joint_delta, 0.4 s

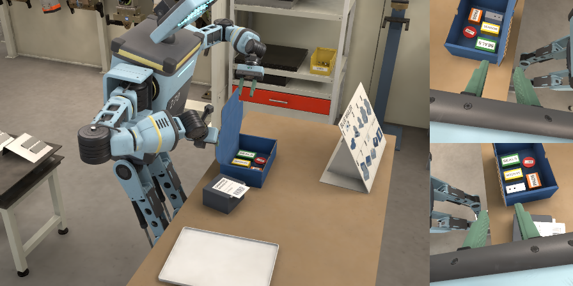R joints 100 89 -87 138 -60 54 -51, 300 -223 225, 5 71 -71, 100 -2 5, 42. L joints 83 82 -68 134 119 -58 -48, 314 210 226, 1 -71 -71, -100 0 -1, 40. Torso joints 488. Base. Camera 796 -1691 1148, -27 82 -51, 95 31 0

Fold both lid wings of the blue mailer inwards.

R492476495496491492515500 L495487496510475515519500 B500500500
